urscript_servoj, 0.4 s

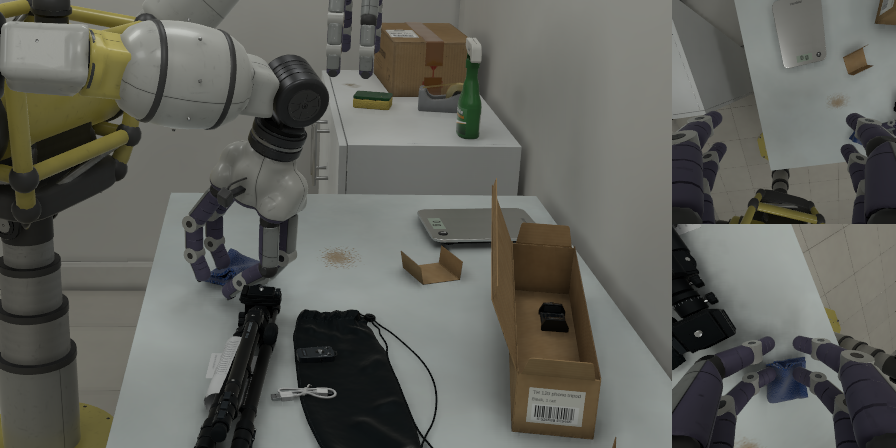R joints 128 33 -122 93 -46 91 52, 624 -271 42, -35 3 -94, -93 7 35, 28, tips 29 -27 235, 29 27 235, -29 28 234, -29 -27 235. L joints 146 24 -115 83 -44 98 -21, 648 188 324, 0 0 -100, 30 -95 0, 202, tips 29 117 235, 29 -117 235, -29 -117 235, -29 117 235. Torso joints 334. Camera 1399 -1693 724, -36 87 -35, 92 39 3
servoj([2.2317, 0.5816, -2.1277, 1.6289, -0.7957, 1.5883, 0.9001]) # right
rq_move(219) # right
set_thumb([0.029, -0.027, 0.235]) # right
set_index([0.029, 0.027, 0.235]) # right
set_middle([-0.029, 0.028, 0.234]) # right
set_ring([-0.029, -0.027, 0.235]) # right
servoj([2.5498, 0.4204, -1.9999, 1.4448, -0.7657, 1.7039, -0.3685]) # left
rq_move(0) # left
set_thumb([0.029, 0.117, 0.235]) # left
set_index([0.029, -0.117, 0.235]) # left
set_middle([-0.029, -0.117, 0.235]) # left
set_ring([-0.029, 0.117, 0.235]) # left
set_torso([0.334])

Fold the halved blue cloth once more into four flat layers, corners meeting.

servoj([2.2711, 0.6119, -2.1314, 1.7237, -0.8668, 1.5069, 0.9530]) # right
set_index([0.029, 0.027, 0.234]) # right
set_ring([-0.029, -0.028, 0.234]) # right
